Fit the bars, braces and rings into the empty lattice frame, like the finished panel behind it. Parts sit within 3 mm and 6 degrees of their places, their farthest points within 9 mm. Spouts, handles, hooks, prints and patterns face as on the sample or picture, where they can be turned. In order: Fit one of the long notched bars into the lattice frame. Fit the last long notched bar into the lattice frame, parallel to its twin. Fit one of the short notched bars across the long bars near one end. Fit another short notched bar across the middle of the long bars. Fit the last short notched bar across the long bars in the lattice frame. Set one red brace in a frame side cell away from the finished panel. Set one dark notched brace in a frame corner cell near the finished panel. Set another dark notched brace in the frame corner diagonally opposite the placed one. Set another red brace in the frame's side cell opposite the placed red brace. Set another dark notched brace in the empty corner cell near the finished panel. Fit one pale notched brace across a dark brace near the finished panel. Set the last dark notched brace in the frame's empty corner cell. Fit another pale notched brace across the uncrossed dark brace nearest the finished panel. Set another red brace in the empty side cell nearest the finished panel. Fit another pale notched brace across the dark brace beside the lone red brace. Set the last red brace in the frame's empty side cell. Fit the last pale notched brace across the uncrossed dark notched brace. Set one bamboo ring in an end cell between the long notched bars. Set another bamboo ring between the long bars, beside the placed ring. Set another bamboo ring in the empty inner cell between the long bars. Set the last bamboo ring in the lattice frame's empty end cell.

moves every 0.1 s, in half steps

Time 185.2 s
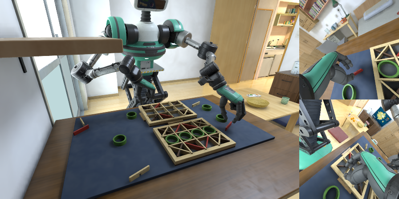C523 R492575420495600496582506557019t515530624i523564626m506564625r490540566l478539560e409544447 L585577385508599491428512569019t515470624i524436626m507436626r490460566l478461559e588520489

R490500495502538499500e474504528
R489500496500538497500e474506531
R489498496500538497500e471502531
R486500496500540500500
R485500495500540500500
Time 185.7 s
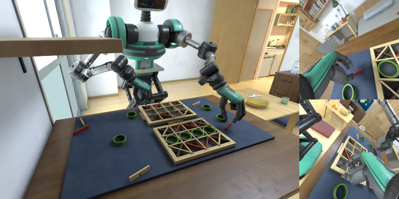C523 R489575418495600498597505524019t515530624i523564626m506564625r490540566l478539560e402544454 L585577385508599491428512569019t515470624i524436626m507436626r490460566l478461559e587520489

R485500495500538497500
R483498493500538497500
R483500493500538500500
R483500493500538500500
R482500492499538498500
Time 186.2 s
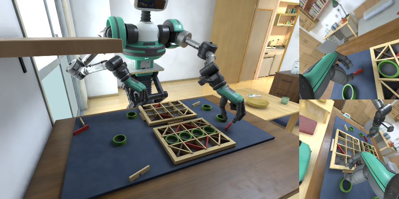C523 R485575416497600500599503489019t515530624i523564626m506564625r490540566l478539560e395543462 L585577385508599491428512569019t515470624i524436626m507436626r490460566l478461559e587520489

R479500492499540498500
R479500492499540498500e486506536
R478498493499538498500e492510536
R476498491499538498500
R476500491499538498500
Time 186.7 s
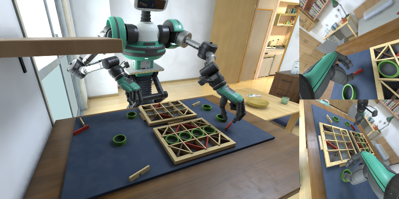C523 R479575414499600499589500454019t515530624i523564626m506564625r490540566l478539560e391544471 L585577385508599491428512569019t515470624i524436626m507436626r490460566l478461559e588520489

R475500490500538500500
R475500490500538500500
R474500488499540498500
R472500490497540500500
R472500490498538501500
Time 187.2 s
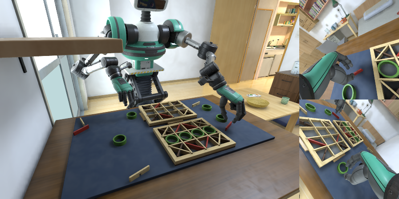C523 R472575411500600498567499426019t515530624i523564626m506564625r490540566l478539560e391547480 L585577385508599491428512569019t515470624i524436626m507436626r490460566l478461559e588520489

R472498490498538501500
R471498488499538498500
R470500487499538498500
R467500487498540501500
R467500487498540501500
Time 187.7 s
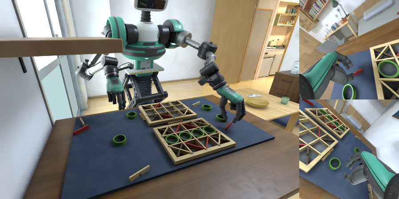C523 R464575408500600497536497407019t515530624i523564626m506564625r490540566l478539560e394551487 L585577385508599491428512569019t515470624i524436626m507436626r490460566l478461559e588520489

R467500487497538500500
R467500487497538500500
R464500486498538501500
R464500486498538501500
R463498485498540501500
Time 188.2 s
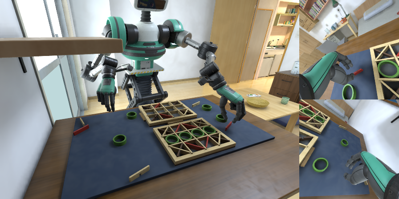C523 R454575404499600495501495400019t515530624i523564626m506564625r490540566l478539560e399555491 L585577385508599491428512569019t515470624i524436626m507436626r490460566l478461559e588520489

R463498485498540501500
R461500483498538501500
R460500482498538501500
R459500483498538501500
R459500483498538501500
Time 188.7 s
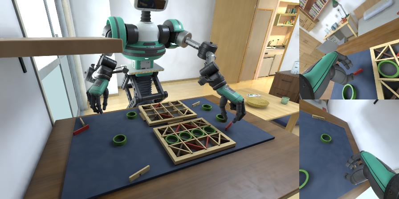C523 R445575399498600495469494405019t515530624i523564626m506564625r490540566l478539560e405559489 L585577385508599491428512569019t515470624i524436626m507436626r490460566l478461559e588520489

R457500482497540503500
R456498480497540503500
R454498482498538501500
R454500482498538501500
R454500482498540501500
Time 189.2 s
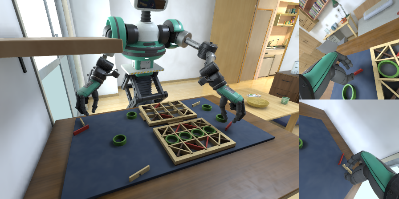C523 R431575394494600494434492425019t515530624i523564626m506564625r490540566l478539560e410561485 L585577385508599491428512569019t515470624i524436626m507436626r490460566l478461559e588520489

R454502482498538501500
R463510485500530503500
R474516488500520503500
R486512493498510501500
hold
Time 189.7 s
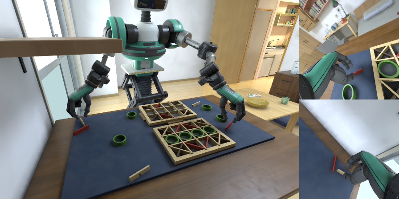C523 R424577390492600494421491440019t515530624i523564626m506564625r490540566l478539560e414563481 L585577385508599491428512569019t515470624i524436626m507436626r490460566l478461559e588520489

hold
hold
R501510502e494496502
R501522502
R500526503
R501524502
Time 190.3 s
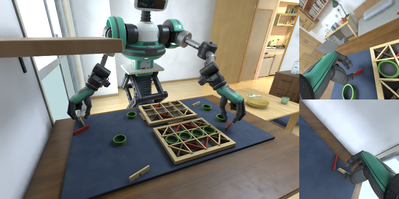C523 R424581391492600494421490440019t515530624i523564626m506564625r490540566l478539560e413562483 L585577385508599491428512569019t515470624i524436626m507436626r490460566l478461559e587520489

R500520500
R500518500t500503500i500496500m500497500
Rt500505500i500494500m500495500
R500504500t500505500i500494500
R500500500t500505500i500493499m500495500
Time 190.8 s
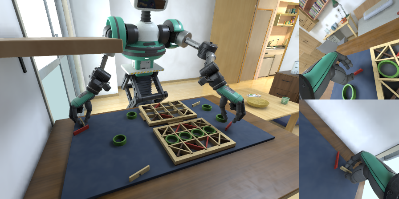C523 R424585391492600494421491440011t515534624i524559626m506560625r490540566l478539560e413563484 L585577385508599491428512569019t515470624i524436626m507436626r490460566l478461559e587520489

Rt500504500i500494499m500495500
Rt500504500i500494500m500495500
Rt500504500i500496500m500495500
Rt500501500i500499500m500499500
Rt501509497i499497498m499497498r500500498l501500499
